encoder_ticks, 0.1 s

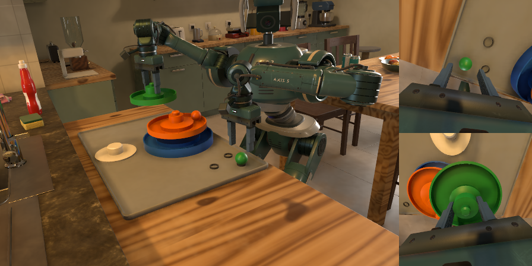R joints 132 41 -112 94 -59 96 -132, 449 -208 190, 0 0 -100, 1 -100 0, 51. L joints 100 46 -88 107 100 -97 57, 435 186 75, 0 0 -100, -7 -100 0, 58. Torso joints 245. Base. Camera 1079 711 454, -63 -68 -38, -71 70 -7
3547,2515,777,3115,1375,3138,543,51,3189,2574,1051,3265,3182,944,2700,58,245,0,0,2048

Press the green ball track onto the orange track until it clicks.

3532,2431,797,3102,1400,3106,608,38,3189,2574,1051,3265,3182,944,2699,58,245,0,0,2048
